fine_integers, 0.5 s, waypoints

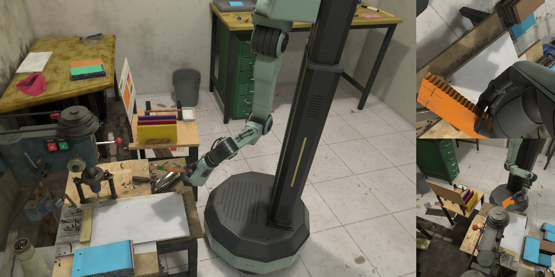R 339 237 635, 79 -45 -41, 1 68 -73, 7, tips 20 42 149, 31 68 149, 8 68 149, -14 52 67. Base. Camera 60 1142 1561, 16 -77 -62, -97 -23 3
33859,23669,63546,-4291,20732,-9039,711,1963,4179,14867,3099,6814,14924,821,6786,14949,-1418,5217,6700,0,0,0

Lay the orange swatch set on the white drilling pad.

32123,26867,60852,-12237,15641,-8562,0,2207,6921,13848,2807,5513,14450,687,5257,14126,-1422,5224,6703,-1,0,-3
